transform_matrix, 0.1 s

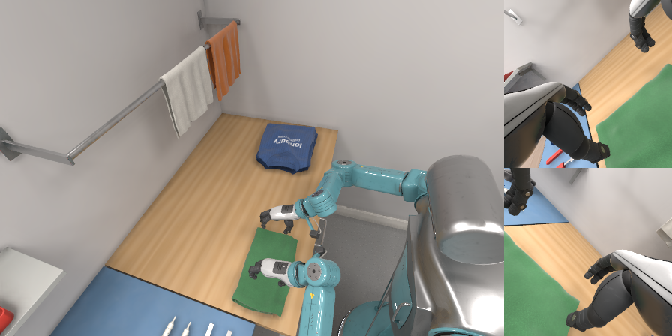R 578 -67 915, 22 1 -97, 97 7 22, 65, tips 15 6 125, 21 87 125, 4 87 125. L 548 116 921, 22 0 -98, -98 -1 -22, 65, tips 15 -7 124, 21 -87 125, 4 -87 125. Base. Camera 436 443 1730, 28 -66 -69, -94 -33 -6
right matrix: -0.070 0.972 0.224 0.578 0.998 0.070 0.007 -0.067 -0.009 0.224 -0.975 0.915; gripper: 0.065; thumb: 0.015 0.006 0.125; index: 0.021 0.087 0.125; middle: 0.004 0.087 0.125
left matrix: 0.006 -0.975 0.220 0.548 -1.000 -0.006 -0.002 0.116 0.003 -0.220 -0.975 0.921; gripper: 0.065; thumb: 0.015 -0.007 0.124; index: 0.021 -0.087 0.125; middle: 0.004 -0.087 0.125
base: 0.000 0.000 0.000

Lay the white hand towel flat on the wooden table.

right matrix: -0.059 0.937 0.343 0.582 0.998 0.060 0.008 -0.072 -0.013 0.343 -0.939 0.941; thumb: 0.015 0.006 0.124; index: 0.021 0.086 0.125; middle: 0.004 0.088 0.125
left matrix: 0.006 -0.940 0.342 0.558 -1.000 -0.007 -0.002 0.118 0.004 -0.342 -0.940 0.943; index: 0.021 -0.086 0.125
